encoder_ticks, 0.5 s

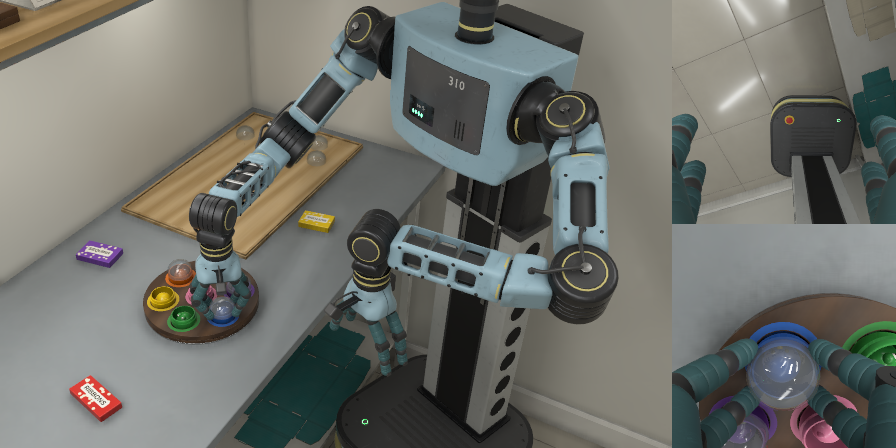R joints 34 18 -38 78 33 -96 58, 508 -160 46, 0 0 -100, 89 -46 1, 32, tips 19 -25 130, 19 24 130, -19 24 130, -19 -24 130. L joints 56 45 -72 113 -114 93 -26, 409 152 136, 0 0 -100, 0 -100 0, 112, tips 19 66 131, 19 -66 131, -19 -66 131, -19 66 131. Torso joints 777. Base. Camera 1042 808 1051, -52 -61 -59, -77 64 2
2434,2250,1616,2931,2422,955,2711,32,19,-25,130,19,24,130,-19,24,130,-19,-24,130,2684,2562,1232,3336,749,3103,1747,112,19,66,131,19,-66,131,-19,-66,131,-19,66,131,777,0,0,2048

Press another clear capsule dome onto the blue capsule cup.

2435,2256,1622,2959,2428,928,2719,17,18,-11,126,19,3,123,-19,4,123,-19,-3,124,2684,2564,1233,3341,750,3105,1750,112,19,66,131,19,-66,131,-19,-66,131,-19,66,131,776,0,0,2048
